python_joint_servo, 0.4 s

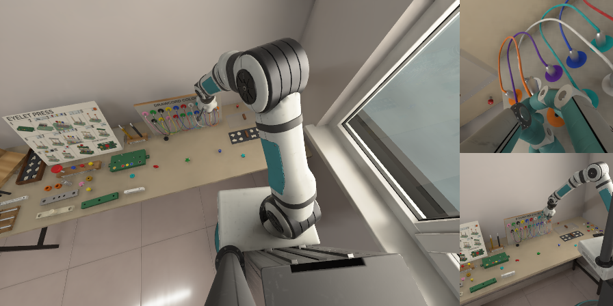R joints -26 29 103 -18 23 31, 653 256 199, 44 8 -89, 88 17 45, 41, tips 0 28 100, 2 -1 141, 17 23 147, -16 23 147, -8 1 144. Torso joints 709. Base. Camera 8 183 837, 48 -4 -88, -8 -100 0
arm.servo_j([-0.454, 0.509, 1.792, -0.321, 0.405, 0.533])
arm.gripper.move(0.041)
arm.move_thumb(0.000, 0.028, 0.100)
arm.move_index(0.002, -0.001, 0.141)
arm.move_middle(0.017, 0.023, 0.147)
arm.move_ring(-0.016, 0.023, 0.147)
arm.move_little(-0.008, 0.001, 0.144)
torso.move(0.709)
base.move(0.000, 0.000, 0.000)

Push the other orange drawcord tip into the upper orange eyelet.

arm.servo_j([-0.477, 0.502, 1.877, -0.271, 0.404, 0.520])
arm.move_thumb(0.000, 0.028, 0.101)
arm.move_index(-0.011, 0.001, 0.130)
arm.move_ring(-0.016, 0.023, 0.146)
arm.move_little(0.008, 0.002, 0.134)
